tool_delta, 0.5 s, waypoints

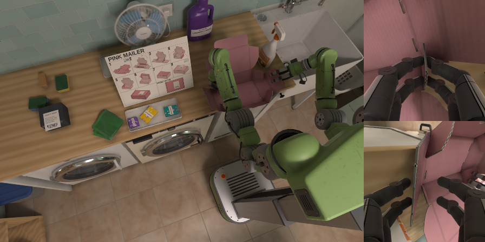R 545 1027 666, -64 77 0, -70 -59 -40, 41, tips 18 -28 146, 18 29 147, -18 29 146, -18 -29 146. L 222 1058 637, 14 99 2, -99 14 0, 0, tips 18 6 146, 18 -7 146, -18 -5 146, -18 7 146. Base. Camera 2021, 2 93 36, 100 -2 0

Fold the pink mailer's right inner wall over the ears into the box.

R500500500500500500501t500500500i500500500m500500500r500500500 L514483501474477480500t500470481i500542469m500539471r500462472 B500500500
